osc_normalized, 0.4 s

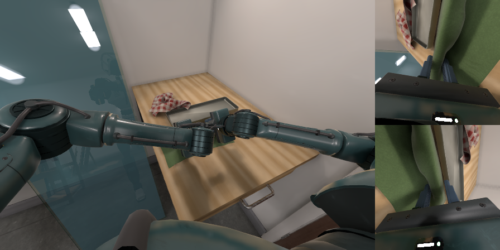R 506 -229 852, 75 11 -65, 64 10 76, 34. L 485 -94 852, 76 11 -65, -64 -8 -76, 26. Base. Head -16 42. Camera 110 -23 1250, 72 -20 -67, -27 -96 0

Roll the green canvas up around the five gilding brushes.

[0.031, -0.004, 0.059, 0.000, 0.000, -0.007, -0.09, 0.032, 0.004, 0.047, -0.007, 0.003, 0.000, -0.09, 0.000, 0.000, 0.000, 0.000, 0.000]
